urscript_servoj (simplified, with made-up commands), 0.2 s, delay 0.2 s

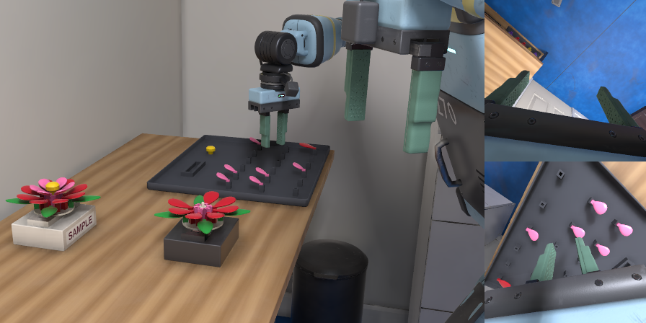R joints 78 84 -63 126 83 -84 97, 362 -399 100, 0 1 -100, 83 55 0, 33. L joints 131 77 -72 130 -64 113 -107, 321 345 331, 1 0 -100, -25 97 0, 110. Torso joints 432. Base. Camera 475 902 470, -3 -95 -31, -100 3 2
right: servoj([1.3586, 1.4667, -1.1044, 2.1921, 1.4421, -1.4712, 1.7010])
right: rq_move(178)
left: servoj([2.2809, 1.3365, -1.2554, 2.2607, -1.1156, 1.9724, -1.8620])
left: rq_move(0)
set_torso([0.432])
set_base([0.000, 0.000, 0.0000])

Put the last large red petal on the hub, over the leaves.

right: servoj([1.2505, 1.7463, -1.1673, 2.0889, 1.5363, -1.2409, 1.0146])
right: rq_move(171)
left: servoj([2.2811, 1.3352, -1.2557, 2.2606, -1.1160, 1.9730, -1.8609])
